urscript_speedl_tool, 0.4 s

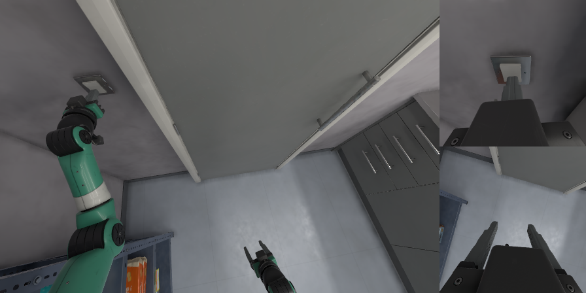R 145 810 -109, -12 93 34, 94 0 34, 59. L -416 421 380, -30 34 89, 95 0 31, 0. Base. Head 0 66. Camera 1674, 0 91 41, 100 0 0

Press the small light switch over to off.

speedl(in_tool([0.000, 0.000, 0.000, 0.00, 0.00, 0.00]), a=5) # right
rq_move(67) # right
speedl(in_tool([0.008, -0.007, 0.017, 0.00, 0.00, 0.00]), a=5) # left
rq_move(255) # left
set_base([0.000, 0.000, 0.000])
set_head([0.00, 0.00])
